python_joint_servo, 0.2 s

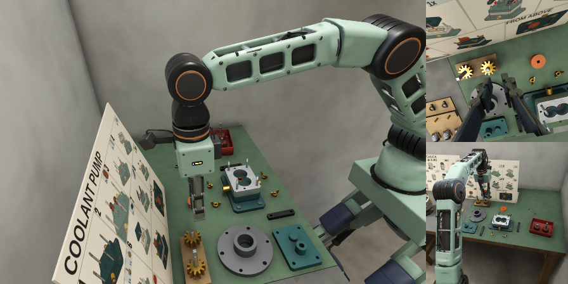R joints -11 41 -13 59 9 81 1, 639 49 116, 0 0 -100, -1 -100 0, 22. Torso joints 243. Base. Camera 687 426 522, -19 -82 -54, -97 23 -2
arm.servo_j([-0.199, 0.717, -0.231, 1.025, 0.153, 1.415, 0.010])
arm.gripper.move(0.022)
torso.move(0.243)
base.move(0.000, 0.000, 0.000)

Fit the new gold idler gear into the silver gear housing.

arm.servo_j([-0.212, 0.779, -0.223, 0.971, 0.160, 1.402, 0.036])
